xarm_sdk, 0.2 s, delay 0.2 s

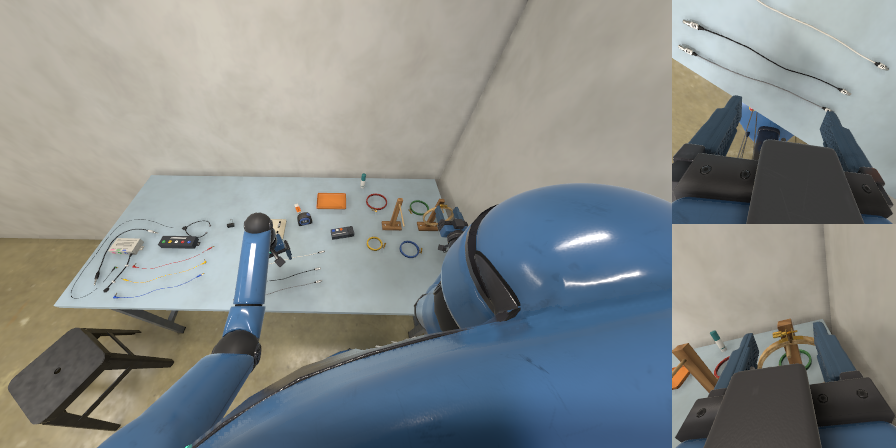R 418 -714 208, 88 -47 -1, -47 -88 -7, 66. L 532 -7 181, 0 0 -100, 0 -100 0, 94. Base. Camera 96 -34 925, 53 -27 -81, -45 -89 0
right.set_servo_cartesian([417.8, -714.2, 207.9, -94.5, -86.0, -113.6])
right.set_gripper_position(597)
left.set_servo_cartesian([532.0, -7.0, 181.2, -180.0, 0.1, 0.1])
left.set_gripper_position(850)
base.move(0.0, 0.0, 0.0)

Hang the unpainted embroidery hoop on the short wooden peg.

right.set_servo_cartesian([359.5, -682.9, 215.5, -91.8, -86.0, -116.3])
left.set_servo_cartesian([531.6, -6.6, 181.5, -180.0, 0.0, 0.1])
base.move(0.0, -0.1, 0.0)
